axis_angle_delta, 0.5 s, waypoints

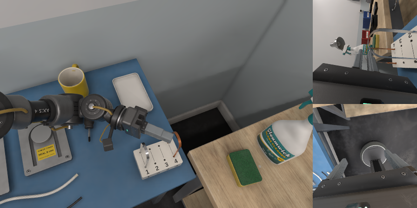R 450 83 156, 0 0 -100, 0 -100 0, 110. L 592 425 129, 61 -79 -2, 10 10 -99, 14. Camera 421 277 674, 31 40 -86, 86 -50 8

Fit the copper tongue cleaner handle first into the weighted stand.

right position: 0.0 0.0 0.0
left position: -2.3 3.0 3.4; rotation: 0.30 0.84 -0.46 0.1
